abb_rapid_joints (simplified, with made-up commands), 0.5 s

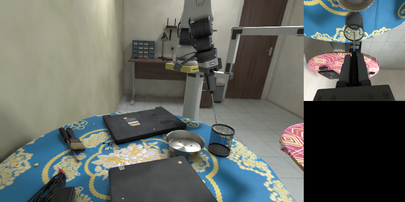R joints -38 25 119 27 41 -125, 374 282 257, -20 23 -95, -62 -78 -6, 11. Camera 924 524 401, -69 -64 -34, -69 72 4
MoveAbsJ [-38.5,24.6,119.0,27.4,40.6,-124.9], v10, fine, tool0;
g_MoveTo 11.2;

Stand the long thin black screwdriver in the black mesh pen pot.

MoveAbsJ [-34.2,25.6,124.4,49.8,39.2,-127.8], v200, fine, tool0;
g_MoveTo 0.0;
